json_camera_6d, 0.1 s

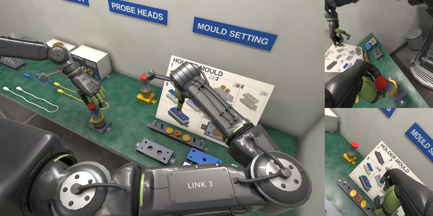R 68 -22 720, -2 68 73, 26 -71 66, 28, tips 16 17 106, 16 76 108, 6 44 74, -10 41 66, -21 39 59. L -290 -13 819, -2 68 73, -88 -36 31, 38, tips 15 -21 124, 21 -73 125, 4 -74 125, -13 -68 122, -28 -70 110. Camera 738, 2 -68 -73
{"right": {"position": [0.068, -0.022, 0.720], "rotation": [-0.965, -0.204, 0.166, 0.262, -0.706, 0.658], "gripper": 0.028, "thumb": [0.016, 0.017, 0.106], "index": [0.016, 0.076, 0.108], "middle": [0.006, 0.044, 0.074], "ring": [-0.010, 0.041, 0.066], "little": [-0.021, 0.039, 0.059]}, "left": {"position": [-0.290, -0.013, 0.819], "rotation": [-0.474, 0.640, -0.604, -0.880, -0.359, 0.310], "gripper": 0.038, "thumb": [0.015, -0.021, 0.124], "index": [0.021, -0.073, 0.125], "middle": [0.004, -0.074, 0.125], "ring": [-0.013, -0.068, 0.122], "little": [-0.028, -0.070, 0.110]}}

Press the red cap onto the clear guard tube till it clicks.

{"right": {"position": [0.068, -0.022, 0.720], "rotation": [-0.965, -0.204, 0.165, 0.262, -0.706, 0.658], "gripper": 0.028, "thumb": [0.016, 0.017, 0.106], "index": [0.016, 0.077, 0.108], "middle": [0.006, 0.044, 0.074], "ring": [-0.010, 0.041, 0.066], "little": [-0.021, 0.040, 0.059]}, "left": {"position": [-0.290, -0.012, 0.819], "rotation": [-0.474, 0.640, -0.605, -0.880, -0.359, 0.310], "gripper": 0.022, "thumb": [0.017, -0.042, 0.119], "index": [0.020, -0.061, 0.123], "middle": [0.005, -0.067, 0.123], "ring": [-0.013, -0.068, 0.122], "little": [-0.028, -0.070, 0.110]}}
